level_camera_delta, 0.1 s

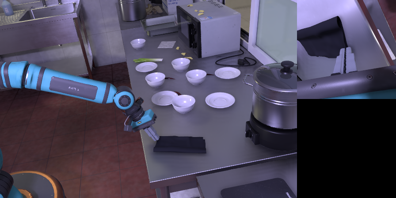R -71 780 950, 47 87 -12, -85 48 21, 2. Camera 800, -7 52 85, 99 13 0

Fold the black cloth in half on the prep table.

R499499501500499502513
